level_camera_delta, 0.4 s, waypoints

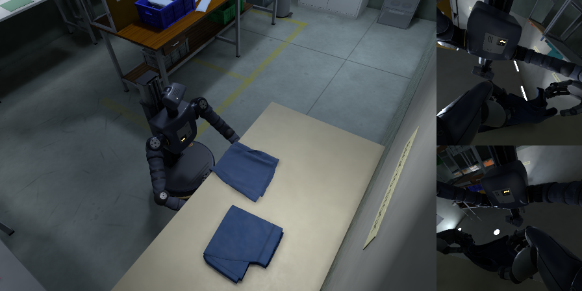R -121 1491 978, 59 -62 52, -78 -25 57, 50, tips 15 14 125, 21 79 126, 4 79 126, -12 80 122, -27 82 109. L -31 1474 1098, -37 -55 -75, 78 26 -57, 0, tips 17 -45 122, 21 -61 126, 4 -59 125, -13 -54 122, -28 -56 109. Base. Camera 2147, -5 77 64, 100 7 0

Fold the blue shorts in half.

R491510491500500500512t500493500i500507500m500507500r500507500l500506500 L503490512501500503499t502477488i499519493m501507497r500501500l500500500 B500500500
